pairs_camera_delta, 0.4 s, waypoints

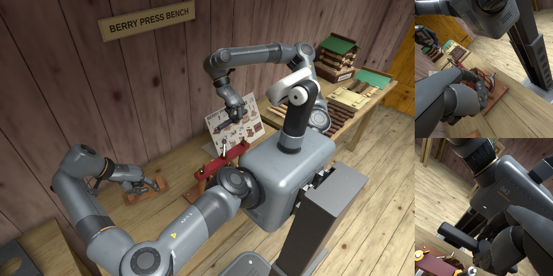R 107 -85 986, 2 75 66, 61 51 -60, 19, tips 17 28 123, 25 63 125, 6 64 124, -14 43 56. L -230 181 792, 1 75 66, -89 31 -34, 0, tips 35 -77 94, 30 -110 121, 6 -41 65, -13 -37 59. Base. Camera 1057, -1 -75 -66

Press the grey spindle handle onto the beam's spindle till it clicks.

R: position x=-32 y=+54 z=+17 rotation rx=-0.1 ry=-2.2 rz=-1.3 grip=-15 thumb thumb_x=+3 thumb_y=+27 thumb_z=-10 index index_x=-1 index_y=-14 index_z=-5 middle middle_x=+0 middle_y=-13 middle_z=-5 ring ring_x=+0 ring_y=+0 ring_z=+0 | L: position x=+0 y=+0 z=+0 rotation rx=+0.0 ry=+0.0 rz=+0.0 thumb thumb_x=+0 thumb_y=+0 thumb_z=+0 index index_x=+0 index_y=+1 index_z=+0 middle middle_x=+0 middle_y=+0 middle_z=+0 ring ring_x=+0 ring_y=-1 ring_z=+1 | base forward=+0 left=+0 turn_left=+0.0
